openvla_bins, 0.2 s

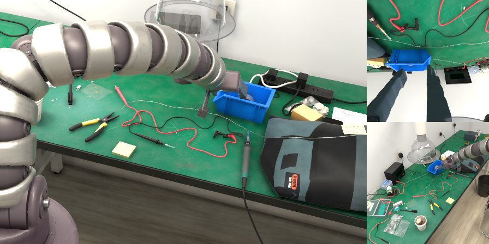R 100 -95 1574, 14 10 99, -98 -10 15, 66. Camera 979, 8 -79 -60

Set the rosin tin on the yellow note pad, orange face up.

129 127 131 130 129 129 146
